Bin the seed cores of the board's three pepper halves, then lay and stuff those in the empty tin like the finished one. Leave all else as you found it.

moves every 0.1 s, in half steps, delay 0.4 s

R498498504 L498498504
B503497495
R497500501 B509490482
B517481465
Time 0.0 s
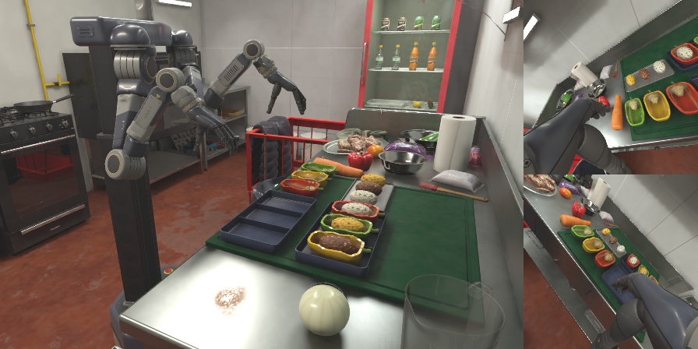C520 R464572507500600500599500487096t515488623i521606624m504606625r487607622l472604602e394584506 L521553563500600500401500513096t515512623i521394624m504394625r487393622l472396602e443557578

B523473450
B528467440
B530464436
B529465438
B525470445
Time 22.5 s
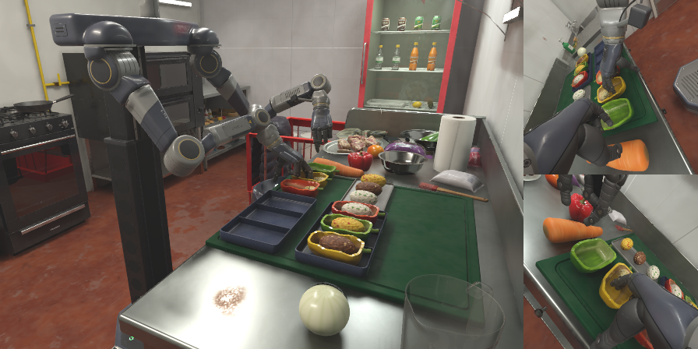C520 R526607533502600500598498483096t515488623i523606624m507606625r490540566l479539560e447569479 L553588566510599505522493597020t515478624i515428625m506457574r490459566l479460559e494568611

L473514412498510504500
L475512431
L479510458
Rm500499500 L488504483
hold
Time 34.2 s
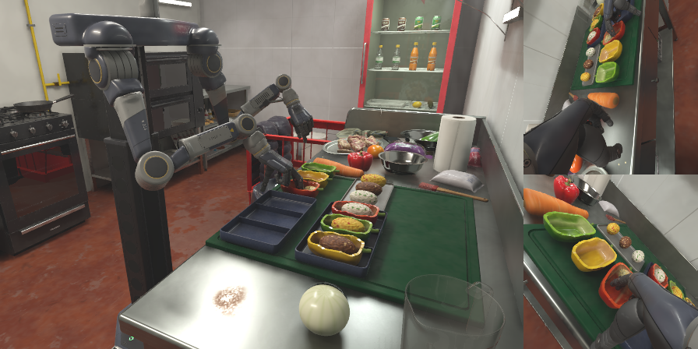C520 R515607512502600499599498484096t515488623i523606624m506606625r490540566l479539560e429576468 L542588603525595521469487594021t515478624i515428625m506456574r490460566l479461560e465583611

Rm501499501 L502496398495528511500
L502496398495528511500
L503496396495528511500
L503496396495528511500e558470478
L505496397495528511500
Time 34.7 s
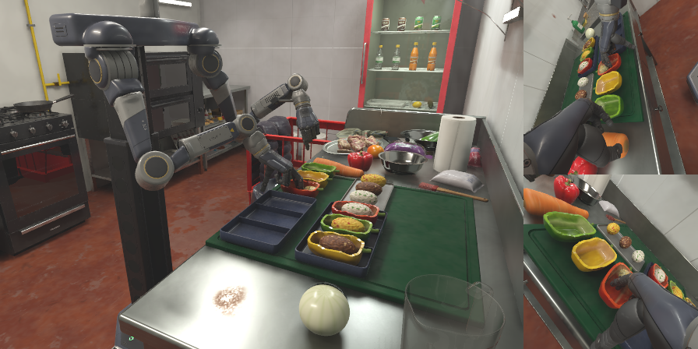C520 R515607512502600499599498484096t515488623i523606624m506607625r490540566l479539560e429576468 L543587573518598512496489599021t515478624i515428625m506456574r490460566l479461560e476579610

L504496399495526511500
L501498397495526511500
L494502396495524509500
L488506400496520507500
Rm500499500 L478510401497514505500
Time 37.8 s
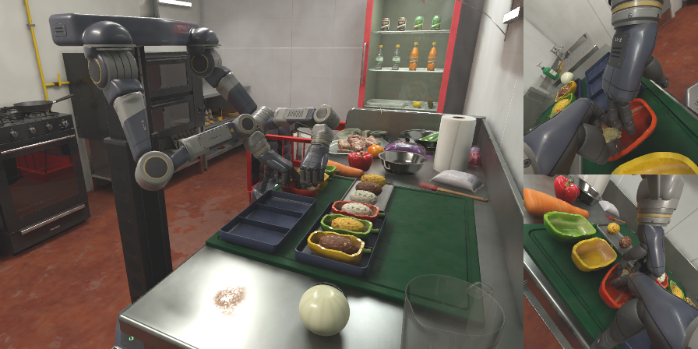C520 R515607512502600499599498484096t515488623i523606624m506607625r490540566l479539560e429576468 L537604506500600499544501590009t516470624i516436624m506456569r490460561l479460555e499566582

Lt500488497m500499498l500499498
Lr499499499
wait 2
Lr500499499l500499499
L500504500e504496505
Rm500496500 L500498500
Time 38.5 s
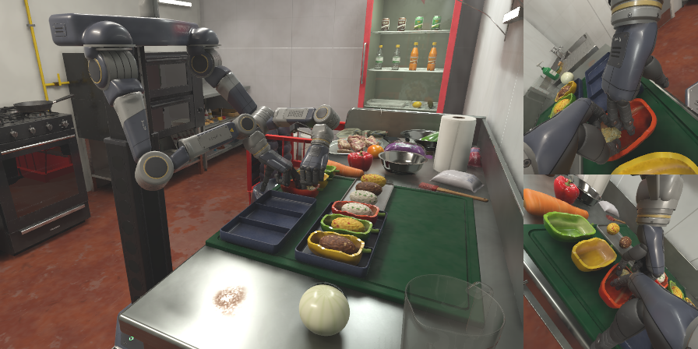C520 R515607512502600499599498484096t515488623i523606624m506607626r490540566l479539560e429576468 L537604506500600499544501590009t516470624i516436624m506455563r490458557l478459551e499566582

L500492500
L500480500
Rm500496501 L503462499
R495498502 L504452497
R496486500 L505448496i501512497
R498482499 L504458497
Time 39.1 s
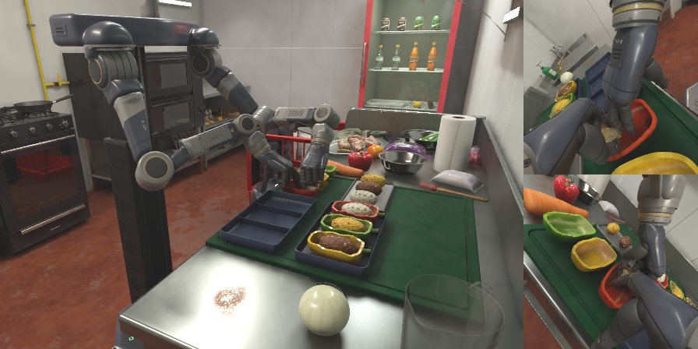C520 R515608511502600499599498484096t515488623i523606624m506606625r490540566l479539560e429576468 L537603506499600500544500590010t516470624i516436625m506455563r490457556l478458550e500566582

Rm500502500 L500478500
R497496501m500503500 L497494501t501487496i502513496
hold
R497498501m500502500
hold
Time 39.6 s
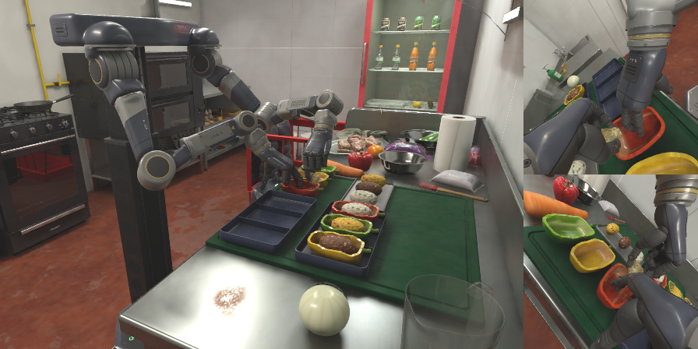C520 R515605511500600500599500484096t515488623i523606624m506603626r490540566l479539560e430575467 L538592505500600500544500590009t515470624i515436625m506455563r490457556l478458550e503562581

hold
L497502501
hold
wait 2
R500474500t500508501i500489501m500491499 L508492529
R499448502498502499500t500512501i500485501m500488499 L519484559
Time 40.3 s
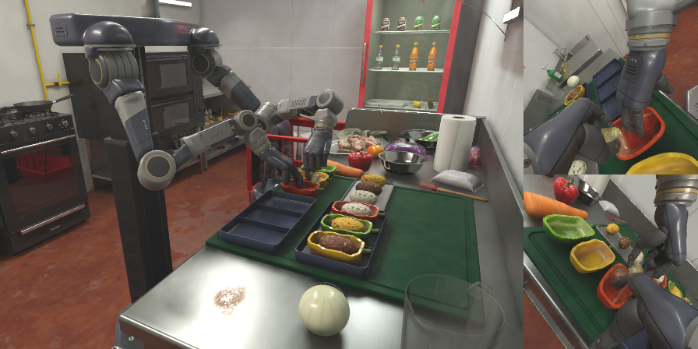C520 R515605511500600500599500484096t515488623i523606624m506606626r490540566l479539560e430575467 L538593505500600500543500590009t515470624i516436625m506455563r490457556l478458550e503562581

R496444507497510492500t500513501i501487500m500489500 L524482582501496498500
R496454512496518482500t500512500i501489500m500488500 L521482596502490496500
R493472514493520478500t500513500i500488500m500488500 L515486602502486492500
R492486516493522478500t500512500i500488500m500488500e502504514 L506490602502482492500e474522561
R494494512493522478500t500512500i500488500m500488500 L500494601505478491500
R494498512493520478500t500510500i500488500m500488500 L496500601505474489500
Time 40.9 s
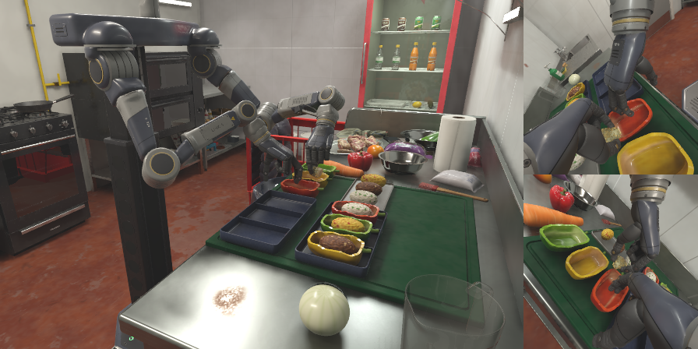C520 R515596512503600499598497481079t515499624i523591625m506595625r490540566l479539560e433573467 L542590516500600500542500591009t515470624i516436625m506455563r490457556l478458550e503563587

R493500510493518483500t500509500i500488500m500488500 L493502602505472489500
R494498508496514487500t500509500i500495500m500488500 L490500603505472489500
R495500504497506492500t500510500i500495500m500495500 L491500601505472489500
Rt500504500m500495500 L493502602505472489500
Rt500504500 L494502600505474489500
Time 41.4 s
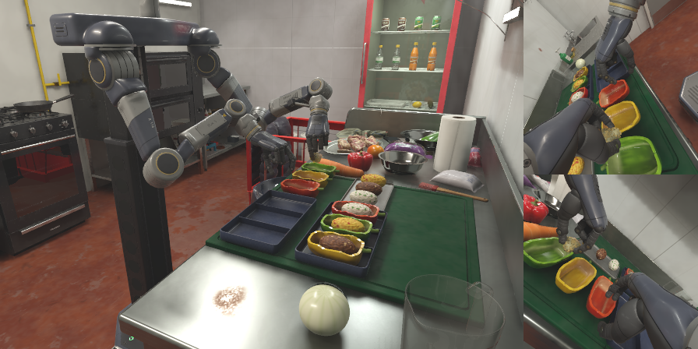C520 R515592515522597490589476462041t515518624i524572626m506576625r490540566l479539560e433575472 L545588545509600503524495597009t515470624i516436625m506455563r490457556l478458550e493571603

Rt500503499i500498499m500497499 L492500599506474488500
Rt500502500i500499500m500499500 L491500601506472488500
Rt500501500i500501500 L491502601505472489500
Ri500501500 L493502602505472489500
L494502600505474489500
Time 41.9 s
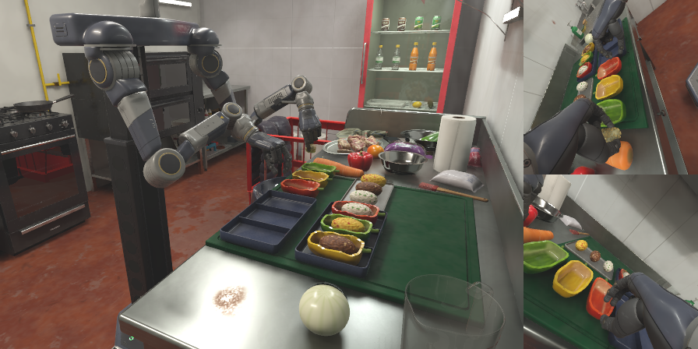C520 R515592516528595486585469458021t515528625i524564626m506564625r490540566l479539560e433576474 L544589574518598510496490599009t515470624i516436625m506455563r490457556l478458550e477579610

L494506600505474489500
L492510599504472488500e470506505
L492516599504474488500
L492520599505476489500
L493524597505476489500
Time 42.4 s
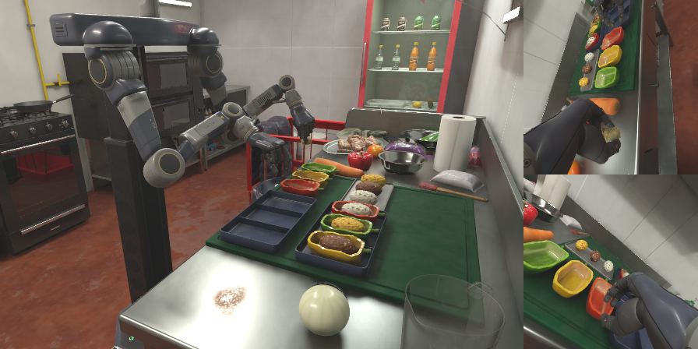C520 R515592516528595486585469458018t515530624i524563625m506563625r490540566l479539560e433576474 L543589604524595520469488594009t515470624i516436625m506455563r490457556l478458550e466583611

L494528596505476489500
L494534596505478491500
L493538593505478491500
L494542591505480491500
L493548589503482490500
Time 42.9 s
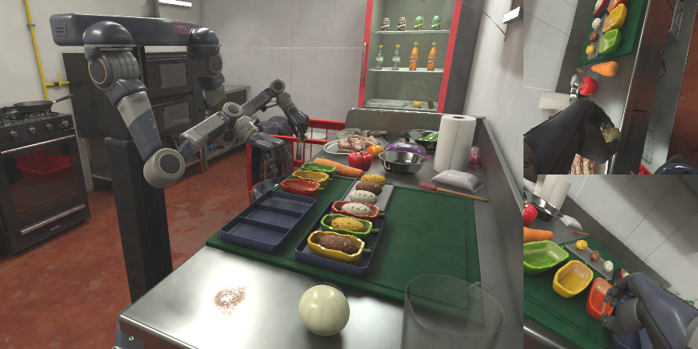C520 R515592516528595486585469458018t515530624i524563625m506563625r490540566l479539560e433576474 L542595632528591530445489583009t515470624i516436625m506455563r490457556l478458550e459584611

L494550587503482490500
L495552585504482493500
L495556585504482493500
L494556582504484493500
L494556582504484493500
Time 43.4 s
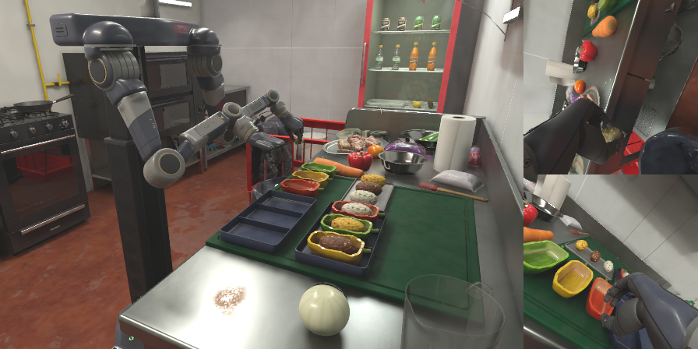C520 R515592516528595486585469458018t515530624i524563625m506563625r490540566l479539560e433576474 L541606659529588538429493570009t515470624i516436625m506455563r490457556l478458550e457584612

L494556582504484493500
L496556583504484493500
L498554580504484493500
L498544566504486493500
L498530548503490495500
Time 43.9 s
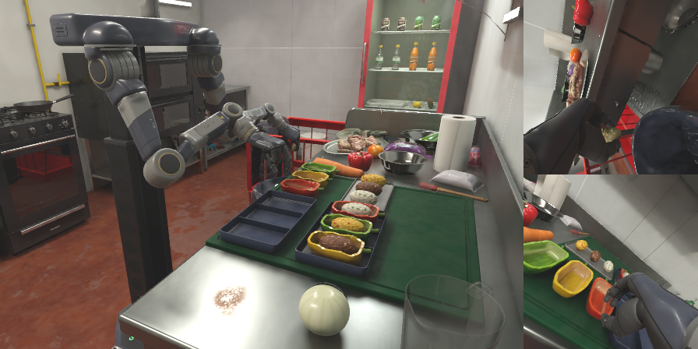C520 R515592516528595486585469458018t515530624i524563625m506563625r490540566l479539560e433576474 L540623683527585545418496557009t515470624i516436625m506455563r490457556l478458550e459582618

L497514523
L497502505
hold
hold
hold
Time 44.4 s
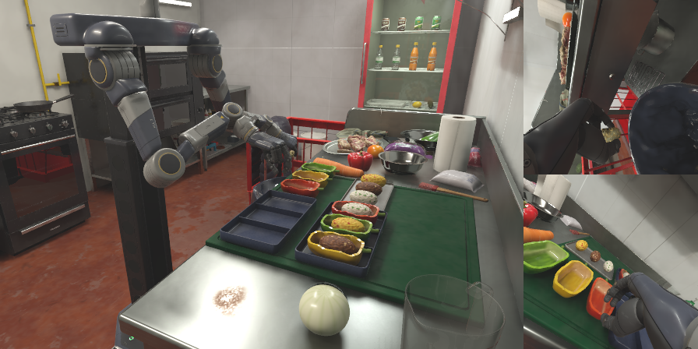C520 R515592516527595486585469458018t515530624i524563625m506563625r490540566l479539560e433576474 L539636704526583550411500545009t515470624i516436625m506455563r490457556l478458550e465575629

hold
L498496499
hold
L499496497
hold
hold
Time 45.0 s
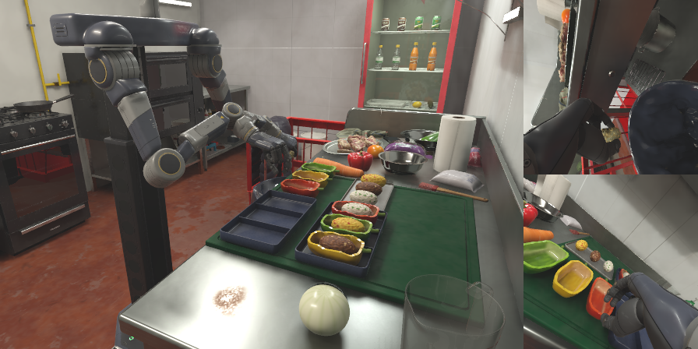C520 R515592516527595486585469458018t515530624i524563625m506563625r490540566l479539560e433576474 L539637704526582551411500545009t515470624i516436625m506455563r490457556l478458550e466574630

hold
Lt501489497i501510498r500499500
Lt500499501i501498501m500504509
Lt500515503i502481503m498494539r500501502l500501501
Lt499531502i505467501m497460558r500502506l501503503
Lt500536498i505470499m498436547r500502508l501502504
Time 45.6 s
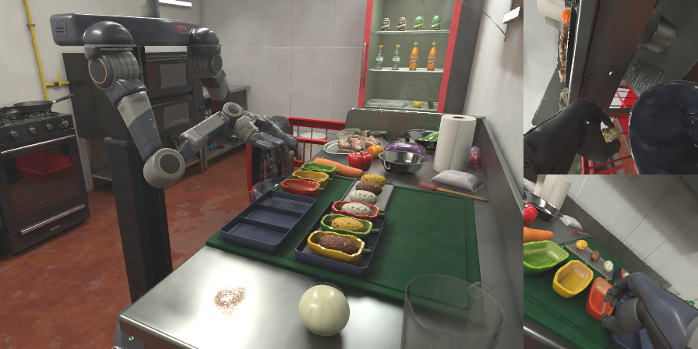C520 R515592516527595486585469458018t515530624i524563625m506563625r490540566l479539560e433576474 L539637704526582551411500545009t515470624i516436625m506455563r490457556l478458550e466574630

Lt501525497i506481497m500447521l501501507
Lt501515497i504489497m503476503r500501505
Lm502491499r500500502
Lr500500501l500500502
hold
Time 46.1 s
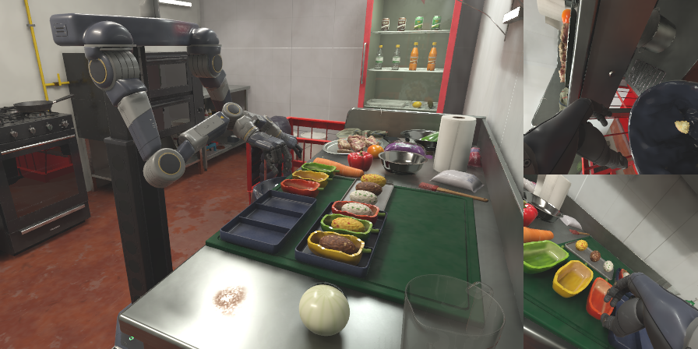C520 R515592516527595486585469458018t515530624i524563625m506563625r490540566l479539560e433576474 L539637704526582551411500545081t515502625i521402627m504409625r490459563l479461554e466574630

R501508498
R505526496
R507536495
R507534495
R505526496
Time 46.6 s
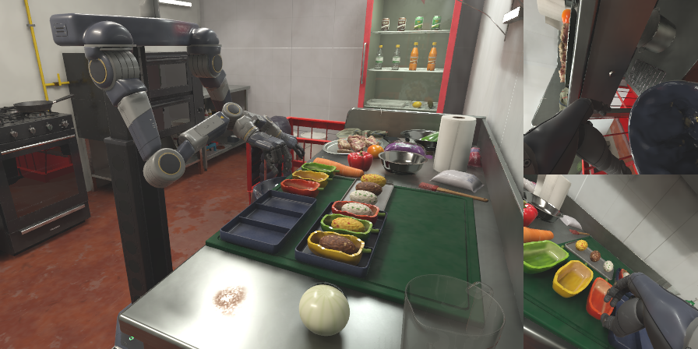C520 R515592516528595486585469458018t515530624i524563625m506563625r490540566l479539560e433576474 L539637704526582551411500545096t516512623i524394624m506393625r490459566l479461560e466574630

R503520495
R502512496
Re505496496
R498500499
hold
